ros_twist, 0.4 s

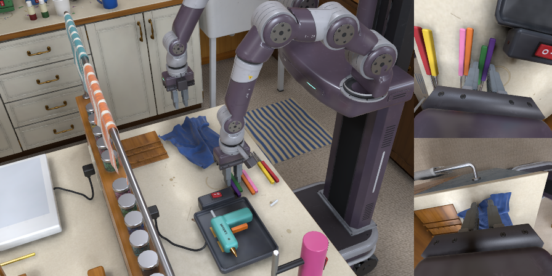R 488 -189 880, 0 0 -100, -100 -2 0, 23. L 447 154 816, -1 0 -100, 100 2 -1, 22. Base. Camera 823 1033 1780, -25 -72 -64, -93 36 -4

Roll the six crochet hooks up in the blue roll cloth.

right_twist: {linear: {x: 0.000, y: 0.000, z: 0.000}, angular: {x: 0.00, y: 0.00, z: 0.00}}
right_gripper: {position: 0.023}
left_twist: {linear: {x: -0.002, y: 0.001, z: 0.001}, angular: {x: -0.02, y: -0.01, z: -0.02}}
left_gripper: {position: 0.037}
cmd_vel: {linear: {x: 0.000, y: 0.000}, angular: {z: 0.000}}
